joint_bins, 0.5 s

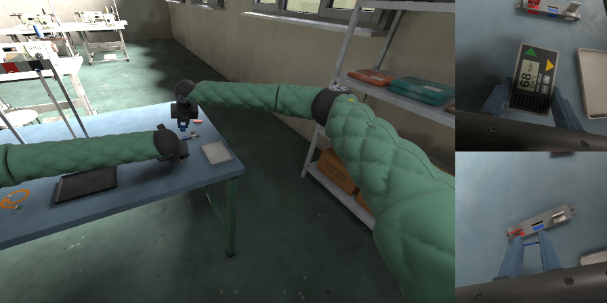R joints 87 26 -92 81 -109 65 -119, 986 -29 98, 41 14 -90, 0 -99 -16, 23. L joints 83 34 -97 111 42 -69 87, 813 10 54, 62 -12 -78, -6 -99 11, 55. Torso joints 606. Camera 150 -22 578, 76 -20 -62, -25 -97 0

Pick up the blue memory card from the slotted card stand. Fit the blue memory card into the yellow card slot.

124 139 144 143 159 143 179 28 112 126 140 135 82 108 192 93 128
